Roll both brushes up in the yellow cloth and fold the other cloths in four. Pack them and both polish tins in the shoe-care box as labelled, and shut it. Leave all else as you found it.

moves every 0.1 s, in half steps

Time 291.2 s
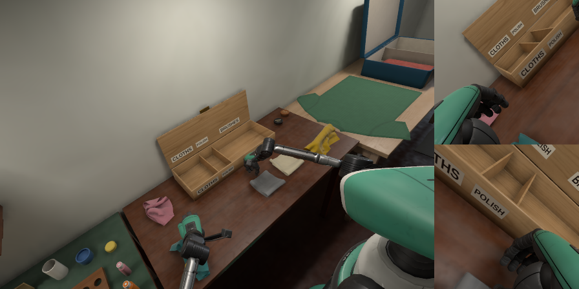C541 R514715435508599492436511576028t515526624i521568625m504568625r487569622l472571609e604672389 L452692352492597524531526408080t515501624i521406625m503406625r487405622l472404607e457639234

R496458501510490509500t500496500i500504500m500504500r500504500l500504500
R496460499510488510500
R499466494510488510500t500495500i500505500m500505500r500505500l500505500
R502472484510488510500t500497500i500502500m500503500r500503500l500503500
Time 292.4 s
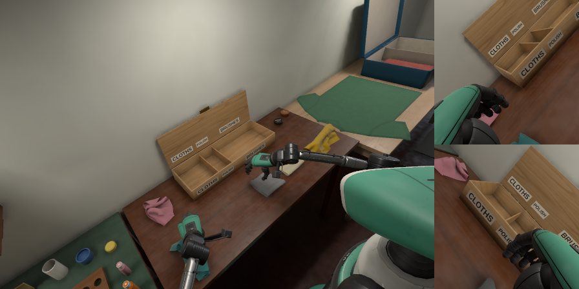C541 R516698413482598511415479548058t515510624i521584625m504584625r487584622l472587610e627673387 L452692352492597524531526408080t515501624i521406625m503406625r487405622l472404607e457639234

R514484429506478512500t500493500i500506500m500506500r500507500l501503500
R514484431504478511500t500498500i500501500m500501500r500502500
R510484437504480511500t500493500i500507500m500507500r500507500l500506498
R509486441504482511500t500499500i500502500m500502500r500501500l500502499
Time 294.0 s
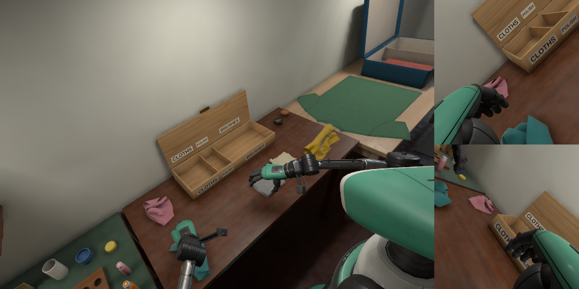C541 R519693392467594510410466526079t515499624i521594625m504594625r487595622l472595607e640671384 L447691344493599515544517412080t515501624i521406625m503406625r487405622l472404607e458638231

L472490461487478493500
L472490459487478493500
L472490459487478493500
L474490461487480493500
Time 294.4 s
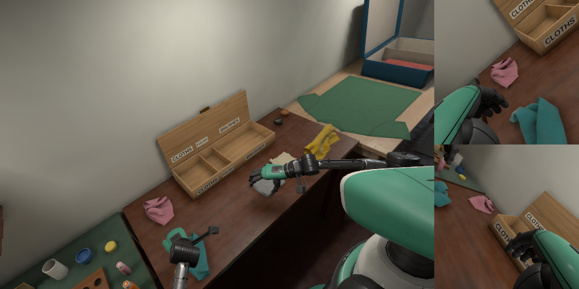C541 R519693392467594510410466526079t515499624i521594625m504594625r487595622l472595607e640671384 L442689335497600506558507419080t515501624i521406625m503406625r487405622l472404607e459637228

R500500500 L474490463488480491500
L477492466490482491500
L480494471491486494500
L485494476493488496500
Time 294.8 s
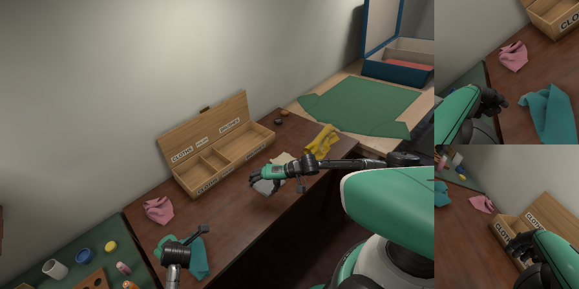C541 R519693392467594510410466526079t515499624i521594625m504594625r487595622l472595607e640671384 L437688328502600499567498426080t515501624i521406625m503406625r487405622l472404607e460637226

L491496486
hold
hold
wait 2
L494508509t500499500i500501500r500501500l500501500
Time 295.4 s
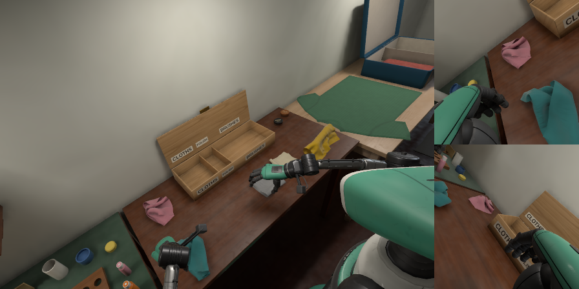C541 R519693392467594510410466526079t515499624i521594625m504594625r487595622l472595607e640671384 L437687327502600498569497427080t515501624i521406625m503406625r487405622l472404607e460637225

L486518517t500498500i500502500m501502500r500503500l500502501
L480526526502502500500t500495501m501501500
L476530532504504501500t500497500i500502500m500502500l500502501
L474534533503504503500t500496500r500502500
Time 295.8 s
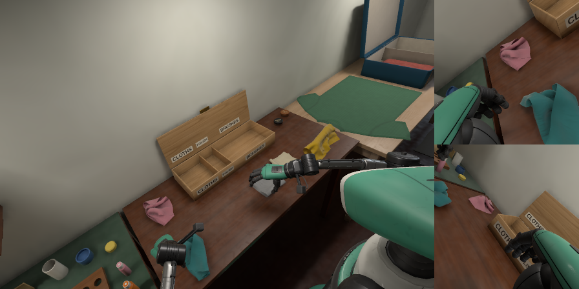C541 R519693392467594510410466526079t515499624i521594625m504594625r487595622l472595607e640671384 L434691331502600498568497427075t515498625i521407625m504407625r487408622l472406607e458638230

L471536536503504503500t500491500i500505500m500502500r500503500l500503501e488502536
L471538538503504503500t500499500i500504500m500504500
L470536540503504503500t500495500i500504500m500503500r500504500l500503501
L471538538502504502500t500501500r500502500
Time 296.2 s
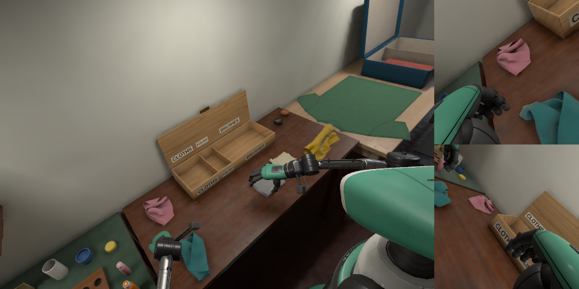C541 R519693392467594510410466526079t515499624i521594625m504594625r487595622l472595607e640671384 L427699339501600500566500425066t515492625i521412625m504410625r487410622l472409609e456639238

L471536536503504503500t500499500r500503500l500503501
L474534535503504503500t500492500i500505500m500503500
L476532532503504503500t500499500i500503500m500504500r500503500l500502500
L479526528t500496500i500503500m500502500
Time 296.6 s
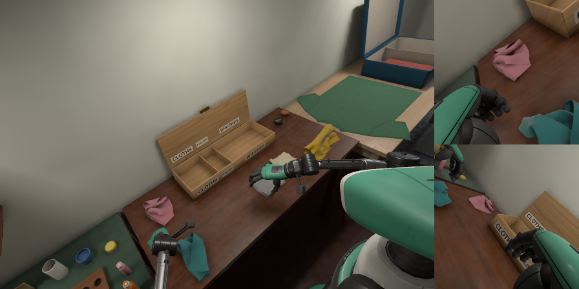C541 R519693392467594510410466526079t515499624i521594625m504594625r487595622l472595607e640671384 L421707347499600502563502422058t515487625i521416625m504413625r487414622l472413610e454641246

L483522523502502502500t500503500i500499500m500502500
L489512514
hold
hold
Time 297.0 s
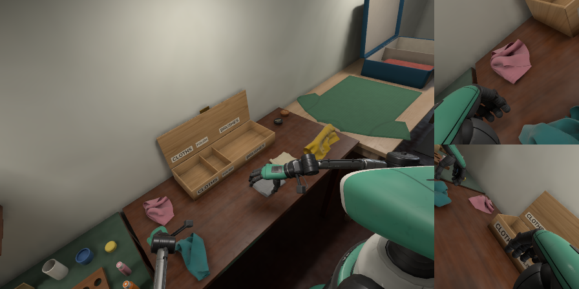C541 R519693393467594510410466526079t515499624i521594625m504594625r487595622l472595607e640671384 L418710350498600502562503422059t515490625i521415625m504415625r488415622l472413609e454643250

hold
L502508498i500501500
L504516499t500501500i499500500r500499500
L504526501i499500500
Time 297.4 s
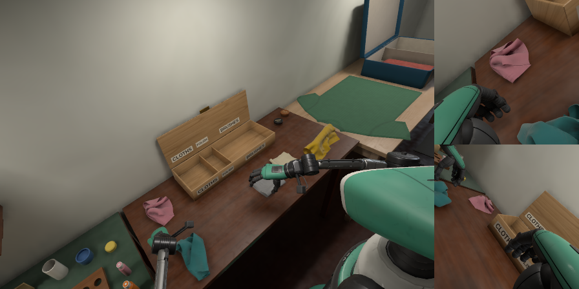C541 R519693392467594510410466526079t515499624i521594625m504594625r487595622l472595607e640671384 L419712350498600502562503422060t515490625i521416625m504415625r488415622l472413609e454643250

L504530501500500498500i500499500l500499500
L504532501498500498500t500501500e500504510
L504532501e500502510
L504522501
